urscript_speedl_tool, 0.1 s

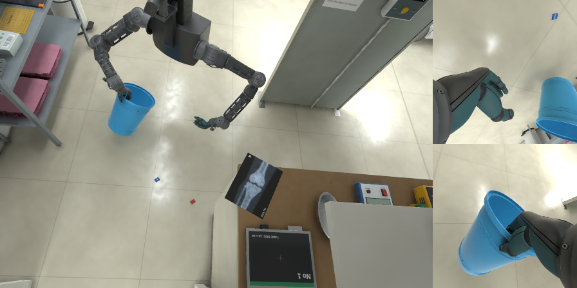R -407 1507 971, -24 91 -34, 53 42 74, 0, tips 15 41 124, 22 52 125, 4 54 125, -12 55 120. L 91 1586 908, -87 8 49, -5 -100 8, 39, tips 15 -19 124, 21 -73 126, 4 -73 125, -12 -74 122. Base. Camera 1910, 13 90 42, 99 -15 0

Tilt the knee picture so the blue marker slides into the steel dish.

speedl(in_tool([0.000, 0.000, 0.000, 0.00, 0.00, 0.00]), a=5) # right
rq_move(254) # right
set_thumb([0.000, 0.000, 0.000]) # right
set_index([0.000, 0.000, 0.000]) # right
set_middle([0.000, 0.000, 0.000]) # right
set_ring([0.000, 0.000, 0.000]) # right
speedl(in_tool([0.000, 0.000, 0.000, 0.00, 0.00, 0.00]), a=5) # left
rq_move(150) # left
set_thumb([0.000, 0.000, 0.000]) # left
set_index([0.000, 0.000, 0.000]) # left
set_middle([0.000, 0.000, 0.000]) # left
set_ring([0.000, 0.000, 0.000]) # left
set_base([-0.171, -0.091, -0.34])
